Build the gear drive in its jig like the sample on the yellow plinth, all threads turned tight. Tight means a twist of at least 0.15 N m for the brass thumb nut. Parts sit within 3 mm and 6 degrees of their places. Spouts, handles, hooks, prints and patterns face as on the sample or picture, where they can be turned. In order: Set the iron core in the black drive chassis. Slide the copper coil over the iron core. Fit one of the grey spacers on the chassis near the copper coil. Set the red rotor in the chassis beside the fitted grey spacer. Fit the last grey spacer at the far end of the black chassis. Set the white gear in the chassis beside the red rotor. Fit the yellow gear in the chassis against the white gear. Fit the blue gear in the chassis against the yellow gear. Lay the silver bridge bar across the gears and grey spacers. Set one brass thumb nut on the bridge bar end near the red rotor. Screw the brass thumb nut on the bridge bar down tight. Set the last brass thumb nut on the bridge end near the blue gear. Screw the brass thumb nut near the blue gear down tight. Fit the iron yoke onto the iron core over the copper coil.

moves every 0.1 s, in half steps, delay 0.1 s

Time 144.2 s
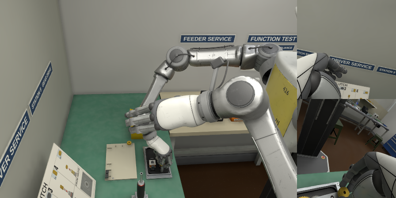C534 R522726448502600498558498419015t516535634i526566635m507567635r489545561e540623524 L503596372468567567591503541103t509510633i525388635m507387635r489387631e583618291

R503500503497610500500t500513496
R503500503497610500500t500513496
R503500503498610501500t500513496
R504498502500610503500t500513496
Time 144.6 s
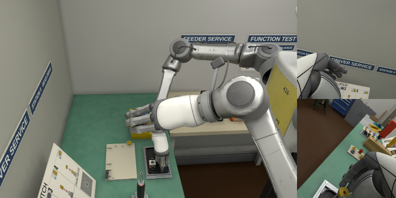C534 R522726448501600497493497400015t516535634i526566635m507567635r489546561e545620537 L503596372468567567591503541103t509510633i525388635m507387635r489387631e583618291

R503498500500608503500t500513496
R503500500500608503500t500513496
R503500500501608502500t500514496
R503500500501608502500t500514496e488548458
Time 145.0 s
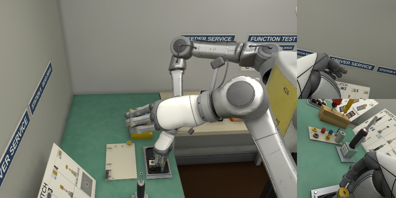C534 R522726448498600497425497434015t516534634i526566635m507566635r489546561e544623535 L503596372468567567591503541103t509510633i525388635m507387635r489387631e583618291

R503500500501608502500t500514496
R502500499503608503500t500514496e489566434
R502500499503610503500t500515496i499494498m500495498e491568424
R502500499501610502500t500515496
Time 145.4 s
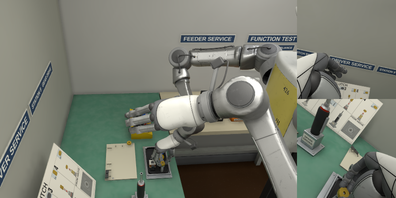C534 R522726448497600499400497506016t516534634i526565635m507566635r489546561e542635523 L503596372468567567591503541103t509510633i525388635m507387635r489387631e583618291

R502500499503600500500t500510497i499496499m500497499e503566432
R501500502503568500500t500502499i500499500m500499500
R501500502503538500500t500499500i500501500m499500500
R501500502501516502500m500501500
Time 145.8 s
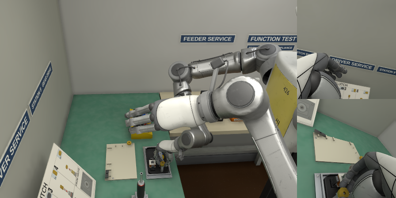C534 R522726448498600502422497563018t516532634i526566635m507567635r489546561e543645514 L503596372468567567591503541103t509510633i525388635m507387635r489387631e583618291

Rt500500499i500501500
Rt500499500i500501500m500502500
R500498500500500500500t500497500i500504500m500504500
Rt499494500i500507500m500506500r500499504
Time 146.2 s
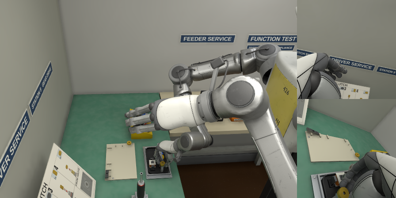C534 R522726448497600502424496565022t515531634i526568635m507569635r489546561e543646513 L503596372468567567591503541103t509510633i525388635m507387635r489387631e583618291

R501498502t499496500r500499506
Rt500498500m500503500r500499506
R504496502500494500500r500499506
R503488500500472500500r500499505
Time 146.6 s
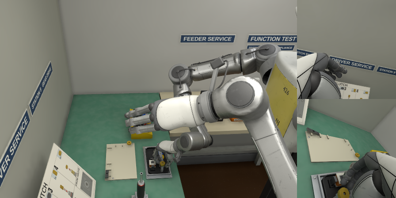C534 R522726448497600502424496565031t515527634i526574635m507574635r489545567e543646513 L503596372468567567591503541103t509510633i525388635m507387635r489387631e583618291

R503480500500444500500e490452532
R503484503500414500500e490430553
R504490505499392498500e498422572
R502496506499380498500e507422580
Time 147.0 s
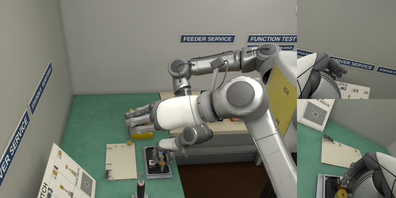C534 R522723448496600502403496523031t515527634i526574635m507574635r489544571e542634523 L503596372468567567591503541103t509510633i525388635m507387635r489387631e583618291

R502496506497378500500e515426579
R502498506497378500500
R504498505499378498500e517446554
R501498504499378498500
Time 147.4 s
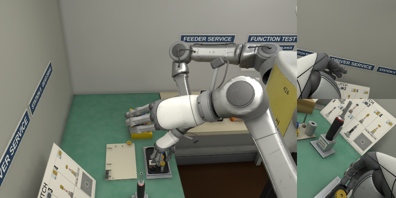C534 R522723448496600499419496441031t515527634i526574635m507574635r489544571e544620536 L503596372468567567591503541103t509510633i525388635m507387635r489387631e584618291

R500498506497378497500
R500500506497378497500
R500498506499378498500
R498498504500378497500
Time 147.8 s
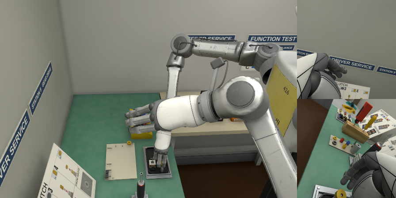C534 R522723448499600497494497400031t515527634i526574635m507574635r489544571e544618535 L503596372468567567591503541103t509510633i525388635m507387635r489387631e584618291

R498496501500378497500
R499496498500378497500
R499498498502380499500
R500500497502380499500
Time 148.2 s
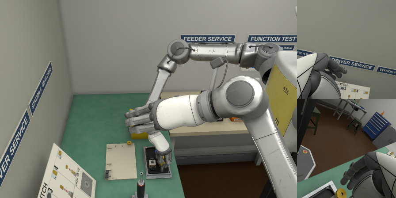C534 R522723449502600497580497439031t515527634i526574635m507574635r489544571e537620516 L503596372468567567591503541103t509510633i525388635m507387635r489387631e584618291

R502502499502390499500
R502510499502422499500
R503512500503456500500t500502500i500497500m500498500
R504508502503482500500t501505500i500495500m500494500
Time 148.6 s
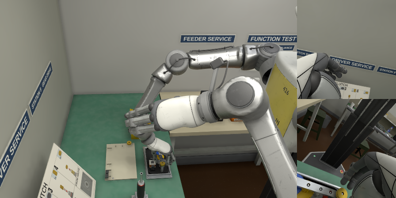C534 R522725448504600499600496493030t515527634i526573635m507574635r489544571e535623499 L503596372468567567591503541103t509510633i525388635m507387635r489387631e583618291

Rt501508500i500495500m500495500
Rt501504500i500495500m500495500
R503498500500500500500t500503500i500495500m500495500
Rt500499500i500499500m500499500
